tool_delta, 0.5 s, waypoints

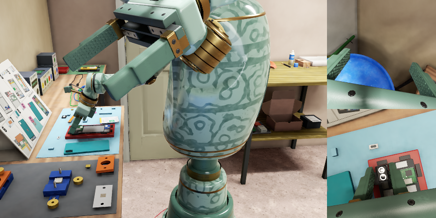R -351 495 1029, -49 87 -6, -11 0 99, 28. L -76 80 312, -72 50 -49, -57 -2 82, 110. Base. Camera 531, 0 37 93, 100 -1 0

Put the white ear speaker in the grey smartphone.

R506500493500500500501 L500500500
